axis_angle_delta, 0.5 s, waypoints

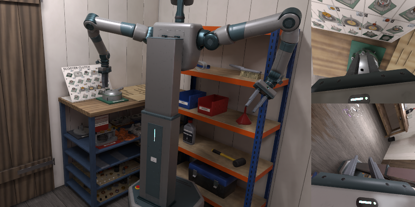R 16 -529 1044, -64 30 -71, -31 74 60, 42. L 59 687 973, 0 0 -100, 99 17 0, 28. Base. Camera -1514 -884 1470, 80 53 -28, 56 -82 4

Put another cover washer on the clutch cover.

right position: 0.1 0.0 0.0; gripper: 4.3
left position: 18.4 -7.4 3.0; rotation: 0.03 0.03 -1.00 8.1
base: 0.0 0.0 0.0
